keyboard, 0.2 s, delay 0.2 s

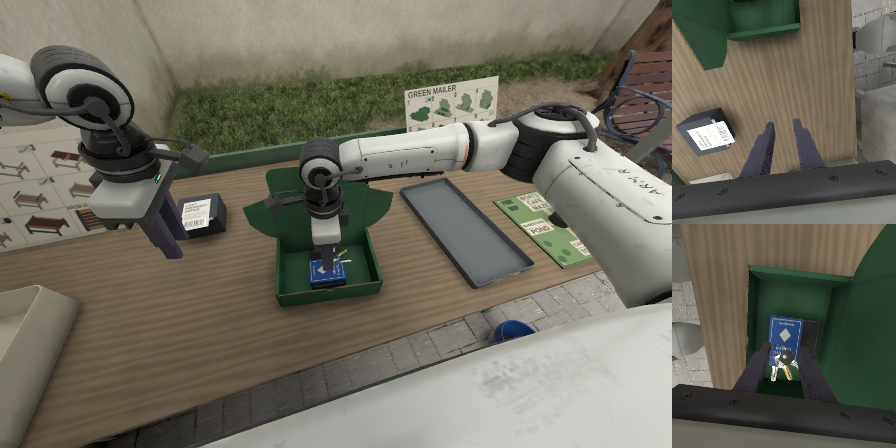R -21 460 286, 1 100 0, -11 0 99, 44. L -293 341 238, -17 98 -3, 16 0 -99, 30. Base. Camera 566, 0 77 64, 100 0 0

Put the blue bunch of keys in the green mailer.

R> a1 f18 w1 x5
